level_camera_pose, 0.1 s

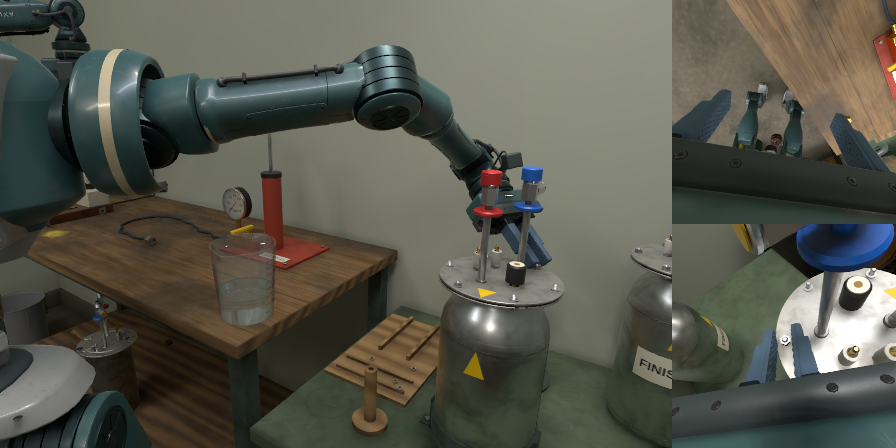R 310 249 640, 32 61 -72, -91 -2 -42, 17. L -549 56 982, 0 100 0, 99 0 11, 110. Base. Camera 1231, 0 29 96, 100 0 0
R577562410532561428409498458017 L363514496500600500599500511110 B500500500

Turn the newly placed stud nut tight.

L363514495
